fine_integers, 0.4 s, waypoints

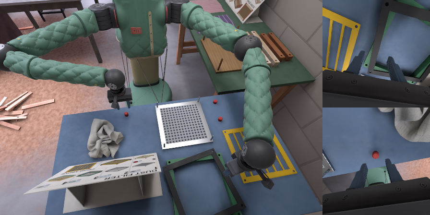R 632 -169 87, 0 0 -100, 0 -100 0, 45. L 1046 259 123, 0 0 -100, 18 -98 0, 55. Base. Camera 1159 -60 833, -54 10 -83, 17 99 0
63187,-16877,8745,31385,0,-34,4469,104572,25877,12294,-31293,-2770,-13,5533,0,0,0

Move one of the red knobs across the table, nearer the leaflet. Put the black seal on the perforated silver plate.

63296,-16795,2056,31464,0,26,4469,104661,25841,4063,-31277,-2904,30,5533,-12,17,1
